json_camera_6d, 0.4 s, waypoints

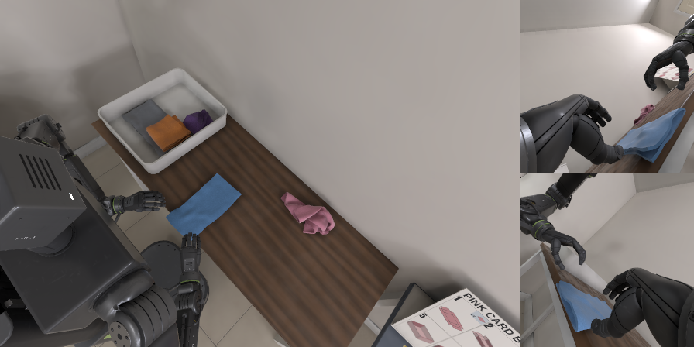R -254 246 936, -16 -32 93, 2 -95 -32, 42, tips 13 13 104, 18 67 105, 3 68 105, -11 67 102, -23 70 92. L -372 122 980, 77 18 62, -63 41 66, 41, tips 13 -13 104, 18 -66 105, 3 -66 105, -11 -66 102, -24 -68 92. Base. Camera 1828, 13 -45 -89
{"right": {"position": [-0.254, 0.246, 0.936], "rotation": [-0.987, 0.031, -0.160, 0.022, -0.946, -0.323], "gripper": 0.042, "thumb": [0.013, 0.013, 0.104], "index": [0.018, 0.067, 0.105], "middle": [0.003, 0.068, 0.105], "ring": [-0.011, 0.067, 0.102], "little": [-0.023, 0.070, 0.092]}, "left": {"position": [-0.372, 0.122, 0.980], "rotation": [0.136, 0.892, -0.431, -0.627, 0.414, 0.659], "gripper": 0.041, "thumb": [0.013, -0.013, 0.104], "index": [0.018, -0.066, 0.105], "middle": [0.003, -0.066, 0.105], "ring": [-0.011, -0.066, 0.102], "little": [-0.024, -0.068, 0.092]}, "base": [0.000, 0.000, 0.000]}

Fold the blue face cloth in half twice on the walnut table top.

{"right": {"position": [-0.267, 0.280, 0.973], "rotation": [-0.985, -0.157, -0.068, 0.168, -0.810, -0.562], "gripper": 0.039, "thumb": [0.013, 0.013, 0.104], "index": [0.018, 0.064, 0.105], "middle": [0.003, 0.065, 0.105], "ring": [-0.011, 0.066, 0.102], "little": [-0.023, 0.067, 0.092]}, "left": {"position": [-0.388, 0.167, 1.015], "rotation": [0.131, 0.894, -0.428, -0.575, 0.420, 0.702], "gripper": 0.039, "thumb": [0.013, -0.013, 0.104], "index": [0.018, -0.065, 0.105], "middle": [0.003, -0.065, 0.105], "ring": [-0.011, -0.065, 0.102], "little": [-0.024, -0.067, 0.092]}, "base": [0.000, 0.000, 0.000]}
